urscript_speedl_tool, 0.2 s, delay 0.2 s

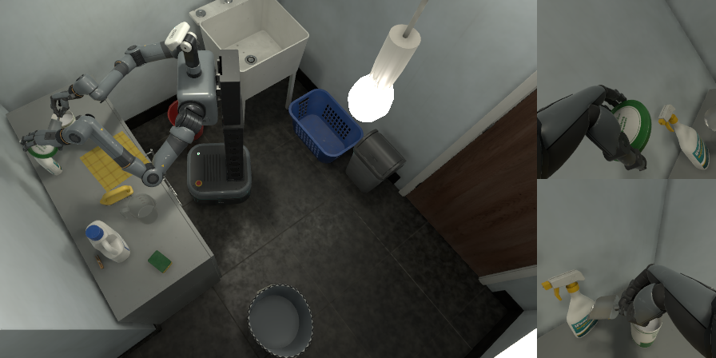R -878 1448 923, -30 78 -54, -93 -11 36, 0, tips 16 38 122, 23 46 121, 6 58 125, -14 42 56. L -828 1327 695, -49 87 -4, 87 49 6, 96, tips 16 10 122, 30 -111 121, 6 -113 121, -18 -106 121. Base. Camera 1711, 6 92 39, 100 -7 0

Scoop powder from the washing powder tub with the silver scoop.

speedl(in_tool([-0.027, 0.071, -0.051, 0.12, -0.66, -0.21]), a=5) # right
rq_move(255) # right
set_thumb([0.000, 0.000, 0.000]) # right
set_index([0.000, 0.000, 0.000]) # right
set_middle([0.000, 0.000, 0.000]) # right
set_ring([0.000, 0.000, 0.000]) # right
speedl(in_tool([0.000, 0.000, 0.000, 0.00, 0.00, 0.00]), a=5) # left
rq_move(15) # left
set_thumb([0.000, 0.000, 0.000]) # left
set_index([0.000, 0.000, 0.000]) # left
set_middle([0.000, 0.000, 0.000]) # left
set_ring([0.000, 0.000, 0.000]) # left
set_base([0.000, 0.000, 0.00])
